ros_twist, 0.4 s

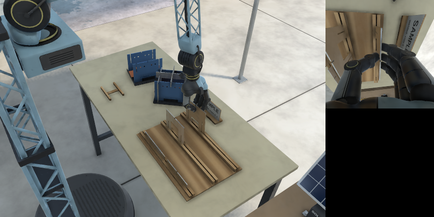R 615 -234 990, 12 -8 -99, 99 -5 13, 0, tips 0 -12 175, 30 7 178, 0 8 177, -30 9 177. Camera -106 -1020 1940, 41 61 -67, 83 -56 0

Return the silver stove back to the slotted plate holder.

twist: {linear: {x: -0.005, y: -0.006, z: -0.018}, angular: {x: 0.05, y: 0.01, z: -0.06}}
gripper: {position: 0.000}
thumb: {thumb_x: 0.000, thumb_y: 0.000, thumb_z: 0.000}
index: {index_x: 0.000, index_y: 0.000, index_z: 0.000}
middle: {middle_x: 0.000, middle_y: 0.000, middle_z: 0.000}
ring: {ring_x: 0.000, ring_y: 0.000, ring_z: 0.000}
